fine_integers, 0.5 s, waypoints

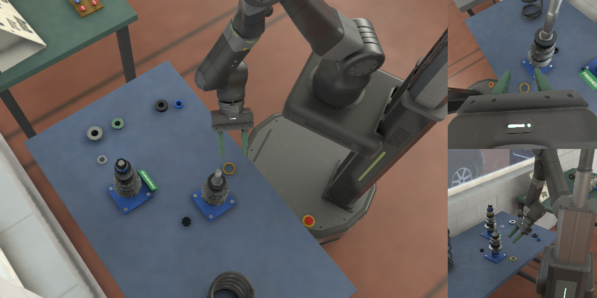R 232 321 151, -41 58 -71, 82 57 0, 51. Base. Camera 85 864 1397, 13 -39 -91, -89 -46 7
23179,32143,15067,-11164,-21291,-4573,5114,0,0,0

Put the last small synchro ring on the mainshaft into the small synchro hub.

23694,31114,1764,-11047,-21342,-4615,5114,1,-5,-1
